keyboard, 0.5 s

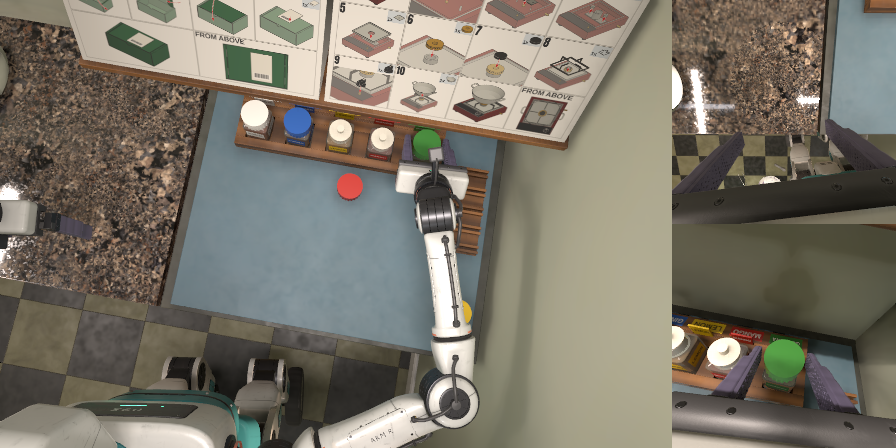R 198 1028 325, 8 70 71, 99 0 -12, 69. L -500 879 120, 0 100 0, 100 0 -2, 128. Base. Camera 1158, 1 99 15, 100 -1 0

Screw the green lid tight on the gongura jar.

R> r1 w1 q31
